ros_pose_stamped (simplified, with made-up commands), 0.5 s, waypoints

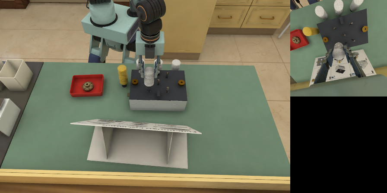R 334 388 227, 1 0 -100, -37 93 0, 39. Camera 838 583 858, -51 -22 -83, -39 92 0
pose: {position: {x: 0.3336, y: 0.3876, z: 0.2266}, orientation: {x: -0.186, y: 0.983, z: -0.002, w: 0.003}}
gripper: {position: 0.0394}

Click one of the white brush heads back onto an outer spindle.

pose: {position: {x: 0.3337, y: 0.3877, z: 0.2197}, orientation: {x: -0.186, y: 0.983, z: -0.001, w: 0.004}}
gripper: {position: 0.0278}
